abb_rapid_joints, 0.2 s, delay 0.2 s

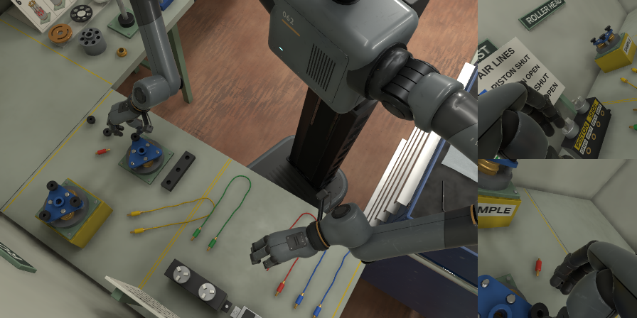R joints 75 74 -115 120 30 -67 131, 522 -287 975, 0 0 -100, 75 -66 0, 39, tips 17 19 123, 26 74 124, 6 74 124, -13 40 66. L joints -23 105 -20 127 -55 -17 135, 449 262 1070, 37 -9 -93, -84 39 -37, 36, tips 17 -21 124, 26 -73 125, 6 -73 125, -13 -40 67. Torso joints 815. Camera 598 356 2023, -24 -32 -92, -78 62 -1
T_ROB_R: MoveAbsJ [74.6,73.8,-114.7,120.1,30.1,-66.6,131.3], vmax, fine, tool0;
T_ROB_R: g_MoveTo 38.9;
T_ROB_R: Set_thumb [16.7,18.9,123.4];
T_ROB_R: Set_index [26.0,74.2,124.4];
T_ROB_R: Set_middle [5.6,74.4,124.4];
T_ROB_R: Set_ring [-13.1,40.4,66.1];
T_ROB_L: MoveAbsJ [-23.3,105.4,-19.7,127.2,-55.1,-16.9,135.0], vmax, fine, tool0;
T_ROB_L: g_MoveTo 35.7;
T_ROB_L: Set_thumb [16.9,-21.0,123.8];
T_ROB_L: Set_index [25.9,-73.3,125.1];
T_ROB_L: Set_middle [5.6,-73.1,124.9];
T_ROB_L: Set_ring [-13.1,-40.0,66.5];
Set_torso [814.6];

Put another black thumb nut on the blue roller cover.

T_ROB_R: MoveAbsJ [74.6,84.2,-118.4,114.2,18.2,-39.4,111.0], vmax, fine, tool0;
T_ROB_R: g_MoveTo 40.0;
T_ROB_R: Set_thumb [16.9,18.2,123.3];
T_ROB_R: Set_index [25.9,74.9,124.4];
T_ROB_R: Set_middle [5.6,74.8,124.3];
T_ROB_R: Set_ring [-13.3,40.4,66.6];
T_ROB_L: MoveAbsJ [-21.6,103.6,-21.8,127.0,-53.7,-16.6,132.0], vmax, fine, tool0;
T_ROB_L: g_MoveTo 35.2;
T_ROB_L: Set_thumb [17.1,-21.1,123.8];
T_ROB_L: Set_index [25.8,-72.8,124.6];
T_ROB_L: Set_middle [5.6,-72.7,124.4];
T_ROB_L: Set_ring [-13.2,-40.0,66.7];
Set_torso [818.4];
